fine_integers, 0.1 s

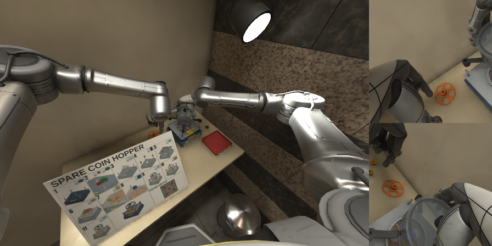R 695 -109 168, 0 0 -100, 70 72 0, 104, tips 9 -11 131, 26 118 131, 7 112 135, -11 112 131. L 614 47 162, 0 0 -100, -89 -45 0, 24, tips 14 -23 134, 17 -79 136, 6 -47 80, -11 -43 71. Base. Head -10 44. Camera 137 -13 647, 71 -12 -70, -17 -99 0
69455,-10936,16767,11793,29117,-34,10370,877,-1138,13051,2611,11753,13097,661,11206,13527,-1116,11225,13140,61443,4715,16180,26753,-16451,-21,2358,1404,-2282,13382,1653,-7852,13550,635,-4670,7983,-1073,-4349,7116,0,0,0,-1681,7682

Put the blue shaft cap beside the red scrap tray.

72979,-14302,16656,11806,29124,-7,9468,177,-240,13151,2413,10424,13459,654,10065,13595,-1097,11183,13152,63424,697,15384,25777,-17941,-40,2382,1423,-2301,13382,1656,-7906,13542,690,-4672,7910,-1034,-4368,7090,2,10,-2,-1687,7703
